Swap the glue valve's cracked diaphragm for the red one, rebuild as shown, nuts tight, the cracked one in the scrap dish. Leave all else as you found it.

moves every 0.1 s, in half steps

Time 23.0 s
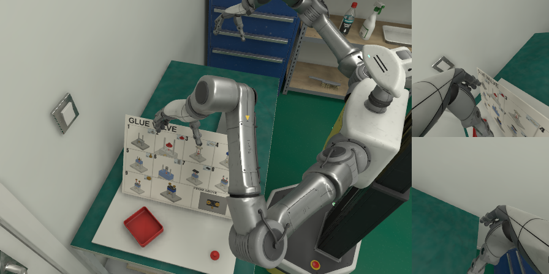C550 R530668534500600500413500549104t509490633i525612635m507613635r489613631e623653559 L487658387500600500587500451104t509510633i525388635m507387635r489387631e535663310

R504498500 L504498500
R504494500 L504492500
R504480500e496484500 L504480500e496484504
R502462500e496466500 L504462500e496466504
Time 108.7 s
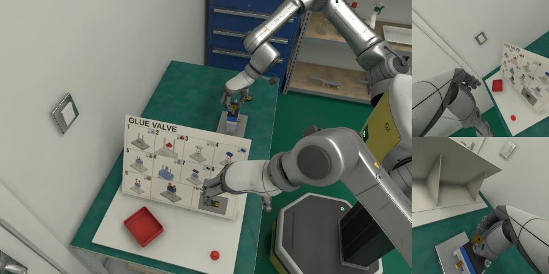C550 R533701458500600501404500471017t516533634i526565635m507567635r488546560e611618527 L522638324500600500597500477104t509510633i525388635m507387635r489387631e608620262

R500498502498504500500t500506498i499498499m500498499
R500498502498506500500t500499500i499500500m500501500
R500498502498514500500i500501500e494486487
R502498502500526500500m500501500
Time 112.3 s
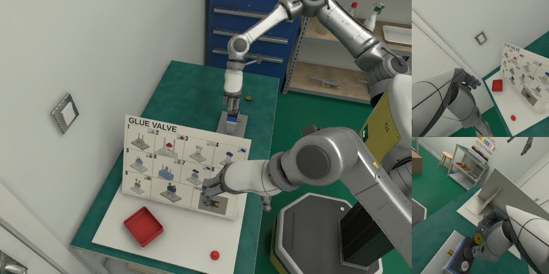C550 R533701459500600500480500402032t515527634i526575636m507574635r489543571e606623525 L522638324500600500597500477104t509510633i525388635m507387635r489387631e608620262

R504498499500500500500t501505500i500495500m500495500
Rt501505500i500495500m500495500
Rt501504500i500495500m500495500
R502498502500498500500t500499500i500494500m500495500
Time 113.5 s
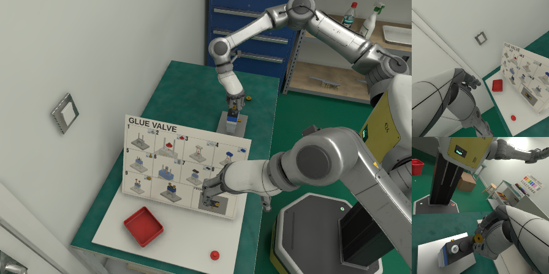C550 R533701459499600499557500418017t516534634i525568636m507566635r489544567e591632512 L522638324500600500597500477104t509510633i525388635m507387635r489387631e608620262

R504498501504392499500t501515495r500500497
R503498504504392499500t501516495r500501497
R503498504504390499500t501516495m500493497r500501497
R503498504502390500500t500516495r500501497e470482422
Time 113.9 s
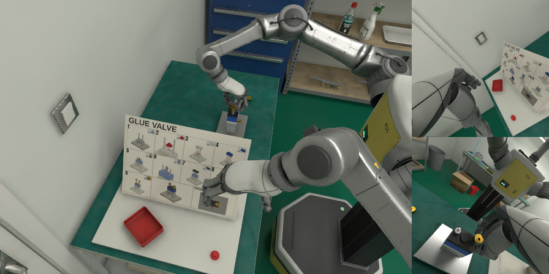C550 R533701458500600499598500481017t516533634i525567636m506565635r489544563e581633496 L522638324500600500597500477104t509510633i525388635m507387635r489387631e608620262

R503498504502392502500t500516495r500501498
R503496504504392501500t500516495
R503496504504392501500t500516495r500502499
R501498504502390500500t500517495i499490497
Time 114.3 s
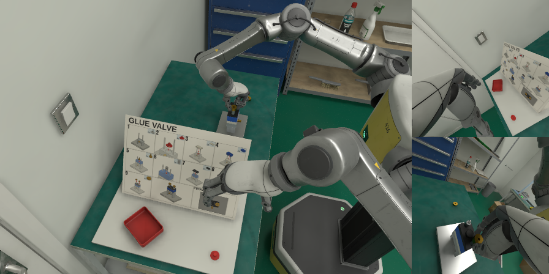C550 R533701458500600500584501555017t516533634i525567636m506565635r489546561e580626487 L522638324500600500597500477104t509510633i525388635m507387635r489387631e608620262

R501498504500390500500t500517495
R501496504500392502500t500517495e520452501
R500496502500392502500t500517495i499491497
R500498502500392502500t500517495
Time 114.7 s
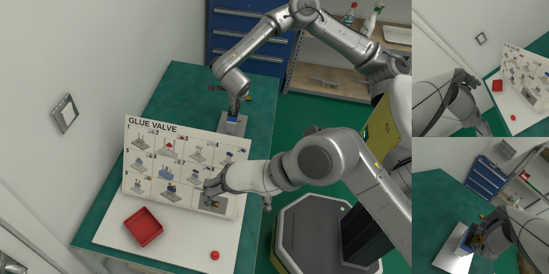C550 R533701459500600500520500598017t516533634i526566636m506565635r489547560e584616488 L522638324500600500597500477104t509510633i525388635m507387635r489387631e608620262

R500498502500392502500t500518495
R500496502500392502500t500518495m500494498
R500496500500392500500t500518495e547476561
R500498500500392500500t500518495
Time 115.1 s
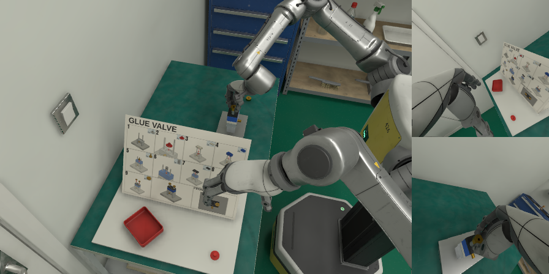C550 R533701459500600500446500584017t516532634i526566635m507565635r489547560e593610499 L522638324500600500597500477104t509510633i525388635m507387635r489387631e608620262

R502498500498392500500t500518494i498492497
R502498500498392500500t500518494e558512589
R502498500498392500500t499518494
R504498499496396501500t499518495
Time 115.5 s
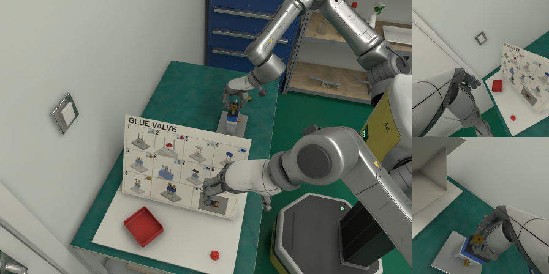C550 R533701459501600502402500522017t516533634i526566635m507565635r489547560e604611515 L522638324500600500597500477104t509510633i525388635m507387635r489387631e608620262

R504498499496402501500t499518495
R502498500496428501500t499517495e531538551
R502496500494466501500t499517495
Rt499517494
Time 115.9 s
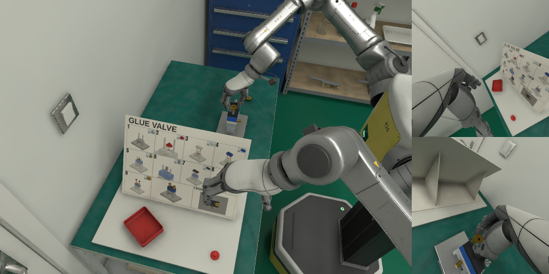C550 R533701459500600501404500472017t516533634i526567635m507565635r489547560e611618526 L522638324500600500597500477104t509510633i525388635m507387635r489387631e608620262

R502498500496500501500t499517494
Rt499517494
Rt499516495
R502498500500502500500t499508498i499496499m500497499
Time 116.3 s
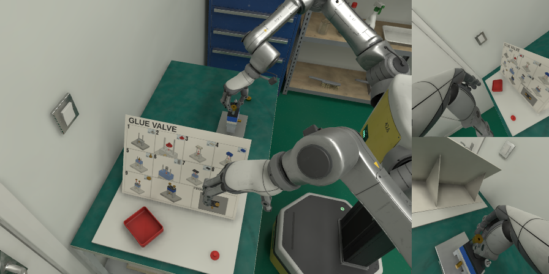C550 R533701459500600500404500472017t516533634i526567635m507565635r489547560e611618527 L522638324500600500597500477104t509510633i525388635m507387635r489387631e608620262

R502496500500504500500t500499500i499500500m500499500
R502496500500512500500i500501500m500501500
R502498500500520500500
R504500499500546500500t500500499i500501500m500502500
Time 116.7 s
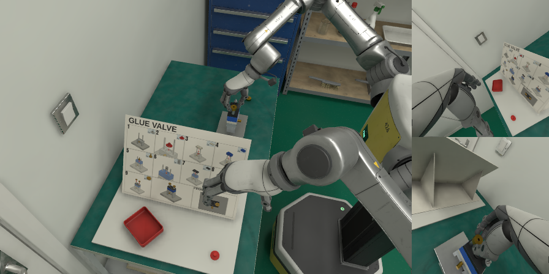C550 R533701459500600500402500479020t515530634i525568635m507566635r489547560e611617525 L522638324500600500597500477104t509510633i525388635m507387635r489387631e608620262

R504500499500580500500t500499500i500502500m500502500
R502498500500602500500t499496500i500505500m500506500r500499501e445460418
R502498500502610500500t499495500i500506500m500509499r500498505
R502498500502610500500t499497500r500499506
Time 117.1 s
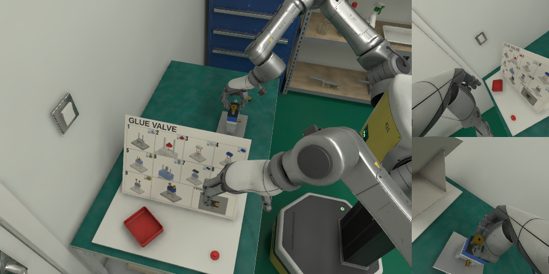C550 R533701458500600498409501542029t515527634i525572635m507572635r489546562e602610512 L522638324500600500597500477104t509510633i525388635m507387635r489387631e608620262

R502498502504610499500m500503500r500499506
R503498504504612499500r500499506e440506409
R503500504502612500500
R502500502502610500500m500499500r500499503
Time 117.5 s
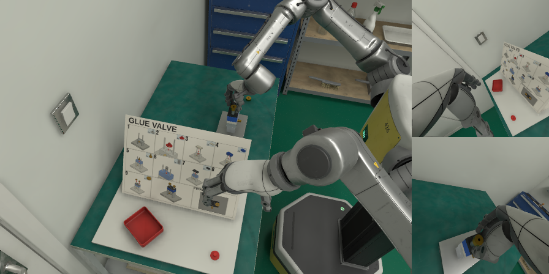C550 R533701458499600499465501594033t515526634i525575635m507576635r489544570e591610495 L522638324500600500597500477104t509510633i525388635m507387635r489387631e608620262

R504500501502610498500
R504500501502610498500e457544453
R502500502500610498500r500500501
R502500502500610498500
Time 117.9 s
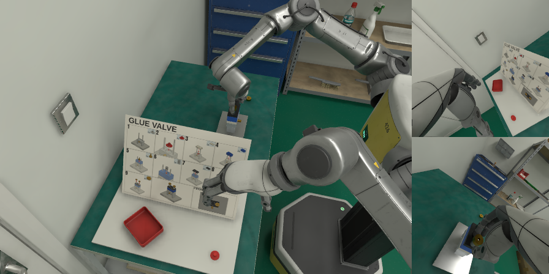C550 R533701458499600500541501591032t515526634i525575635m507575635r489544571e583618486 L522638324500600500597500477104t509510633i525388635m507387635r489387631e608620262

R505502503500610498500
R505502503500610500500
R503500504500610500500e489548516
R503500504498610500500
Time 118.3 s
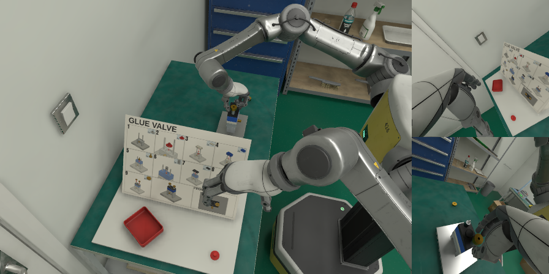C550 R533701458499600501593500536032t515526634i525575635m507575635r489544572e579628488 L522638324500600500597500477104t509510633i525388635m507387635r489387631e608620262

R503500504498610500500
R505500503498612500500
R503498504496610501500e526516569
R505498503496610501500
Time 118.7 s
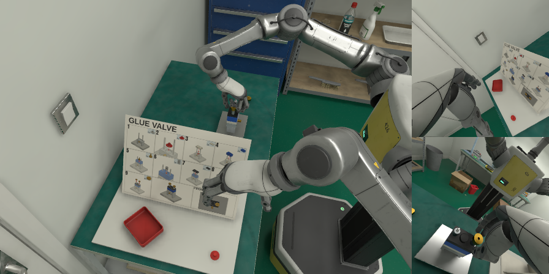C550 R533701458499600501591501460032t515526634i525575635m507575635r489544572e583633499 L522638324500600500597500477104t509510633i525388635m507387635r489387631e609620262

R505500503496610501500
R505498503496612501500e559488583
R503498504496612501500
R503496504496612501500
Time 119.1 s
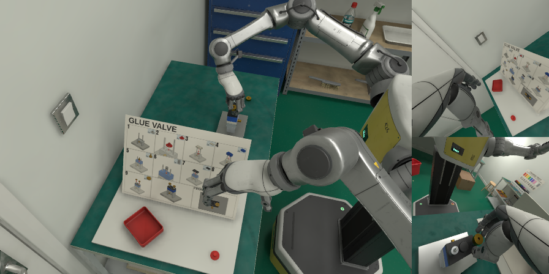C550 R533701458500600502536502407032t515526634i525575635m507575635r489544572e595629516 L522638324500600500597500477104t509510633i525388635m507387635r489387631e609620262

R505498503496610501500
R505498503496584503500
R504496501496542503500
hold
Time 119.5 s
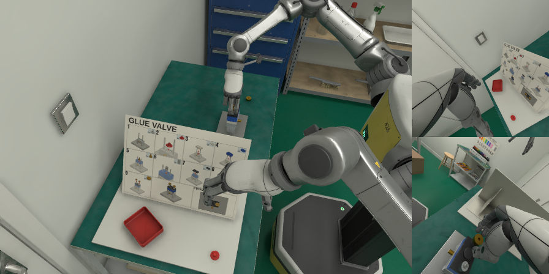C550 R533701459500600501480500402032t515526634i525575635m507575635r489544572e605624524 L522638324500600500597500477104t509510633i525388635m507387635r489387631e608620262

hold
hold
Rt501503500i500496500m500496500
Rt501504500i500495500m500495500
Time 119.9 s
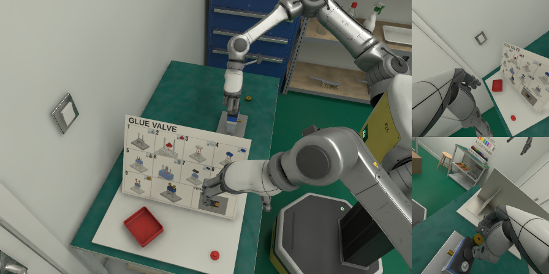C550 R533701459500600500480500402031t515527634i525574635m507574635r489544572e606624525 L522638324500600500597500477104t509510633i525388635m507387635r489387631e608620262

Rt501504500i500495500m500495500
R502500502500498500500t501504500i500495500m500495500
Ri500495500m500495500
R502498502500496500500t500503500i500495500m500495500
